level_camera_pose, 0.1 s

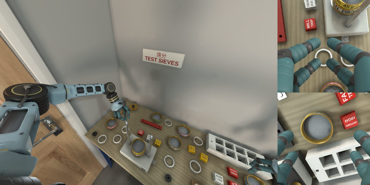R 561 540 88, 0 100 -1, -64 0 77, 86, tips 19 -51 131, 19 51 131, -19 51 131, -19 -51 131. L -90 504 381, 42 85 -31, -58 -1 -81, 8, tips 19 12 131, 19 -12 131, -19 -12 131, -19 12 131. Base. Camera 660, 0 61 79, 100 0 0
R640635272500600499436500577086t500500500i500500500m500500500r500500500 L477626345542585469442499419008t500500500i500500500m500500500r500500500 B500500500

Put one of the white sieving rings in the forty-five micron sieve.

R643644270501600499432501573087t500499500r500499500 L478640345549581468446499416008
